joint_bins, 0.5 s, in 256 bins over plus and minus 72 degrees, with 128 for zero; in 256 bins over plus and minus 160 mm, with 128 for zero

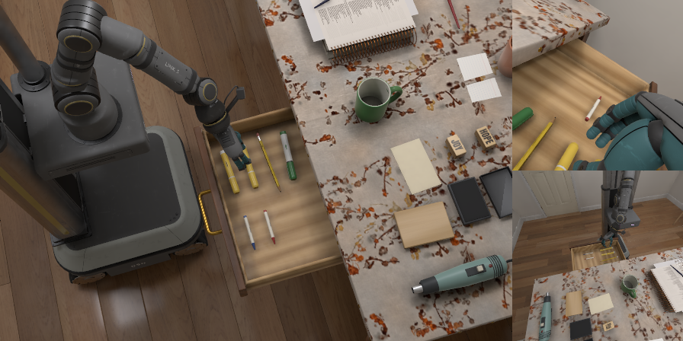R joints 2 11 -19 133 -72 26 141, 398 -205 753, 29 2 -96, -2 -100 -2, 25, tips 13 21 104, 18 58 105, 3 59 105. Torso joints 390. Camera 307 -861 2372, 6 35 -94, 96 -27 -4

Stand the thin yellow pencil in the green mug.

124 131 128 128 93 122 143 81 128 128 128 128 128 128 128 128 128 128
